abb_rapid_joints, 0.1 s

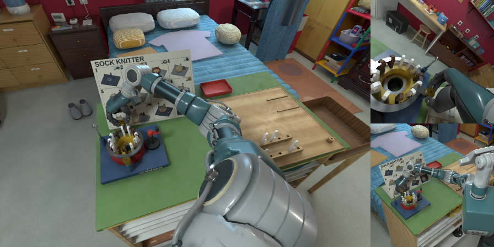R joints 29 52 -13 76 79 -74 -47, 568 -381 99, 1 0 -100, 73 68 0, 18, tips 15 30 124, 24 64 125, 5 62 125, -9 40 62, -21 40 55. Torso joints 707. Base. Head -60 48. Camera 93 -74 647, 33 -58 -74, -87 -50 0
MoveAbsJ [29.4,51.6,-13.3,76.3,78.6,-74.1,-47.2], vmax, fine, tool0;
g_MoveTo 17.8;
Set_thumb [15.0,30.0,123.8];
Set_index [23.8,63.7,125.3];
Set_middle [5.5,61.9,124.6];
Set_ring [-9.4,40.2,61.6];
Set_little [-20.7,39.8,55.4];
Set_torso [707.2];
Set_base [0.0,0.0,0.0];
Set_head [-60.0,47.7];

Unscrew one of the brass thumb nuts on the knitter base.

MoveAbsJ [42.5,47.4,-20.2,59.9,84.9,-90.6,-78.7], vmax, fine, tool0;
g_MoveTo 2.8;
Set_thumb [16.5,45.0,119.3];
Set_index [22.7,54.0,122.3];
Set_middle [5.9,55.7,122.2];
Set_ring [-9.5,40.2,59.1];
Set_little [-20.7,39.4,54.1];
Set_base [0.0,0.1,0.0];
